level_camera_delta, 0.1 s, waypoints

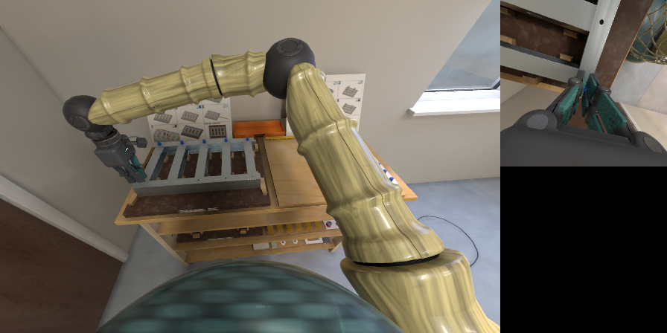R -389 433 373, 1 100 0, 9 0 -100, 6. Base. Head 0 46. Camera 552, 0 72 70, 100 0 0

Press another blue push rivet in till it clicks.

R498501500500500501494 B500500500 E499497
